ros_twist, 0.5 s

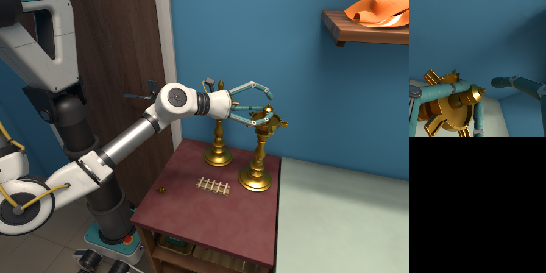R 623 152 321, 76 61 -25, 63 -57 52, 37, tips 0 -21 200, 26 15 199, -20 13 201. Camera 619 -446 638, -24 76 -60, 95 30 -1

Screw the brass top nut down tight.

twist: {linear: {x: -0.045, y: -0.049, z: 0.067}, angular: {x: -1.68, y: -0.66, z: 0.87}}
gripper: {position: 0.052}
thumb: {thumb_x: 0.000, thumb_y: -0.019, thumb_z: 0.000}
index: {index_x: 0.012, index_y: 0.005, index_z: 0.000}
middle: {middle_x: -0.016, middle_y: 0.007, middle_z: -0.002}
